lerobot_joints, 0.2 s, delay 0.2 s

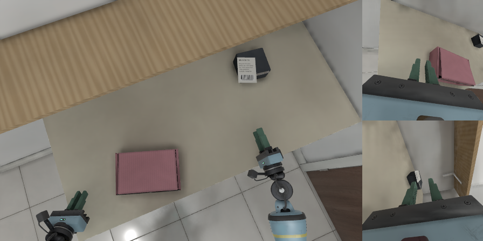R joints 50 39 -20 71 -68 12 22, 709 -409 150, 97 24 -8, 8 -1 100, 30. L joints 109 59 -112 129 17 -57 107, 518 218 156, 77 -16 -62, 1 -97 26, 14. Torso joints 438. Base. Camera 538 -114 1069, 24 -2 -97, -4 -100 1
{"right_j1.pos": 50.1, "right_j2.pos": 38.8, "right_j3.pos": -19.9, "right_j4.pos": 70.9, "right_j5.pos": -67.7, "right_j6.pos": 12.4, "right_j7.pos": 21.8, "right_grip.pos": 28, "left_j1.pos": 109.1, "left_j2.pos": 58.5, "left_j3.pos": -111.7, "left_j4.pos": 129.1, "left_j5.pos": 16.7, "left_j6.pos": -57.4, "left_j7.pos": 106.8, "left_grip.pos": 13, "t1.pos": 437.9, "forward.pos": 0.0, "left.pos": 0.0, "turn_left.pos": 0.0}

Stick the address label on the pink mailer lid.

{"right_j1.pos": 50.2, "right_j2.pos": 38.2, "right_j3.pos": -19.0, "right_j4.pos": 70.0, "right_j5.pos": -67.3, "right_j6.pos": 13.3, "right_j7.pos": 20.7, "right_grip.pos": 28, "left_j1.pos": 109.1, "left_j2.pos": 58.1, "left_j3.pos": -111.6, "left_j4.pos": 128.9, "left_j5.pos": 16.9, "left_j6.pos": -57.7, "left_j7.pos": 106.8, "left_grip.pos": 13, "t1.pos": 437.9, "forward.pos": 8.9, "left.pos": -11.5, "turn_left.pos": 0.7}
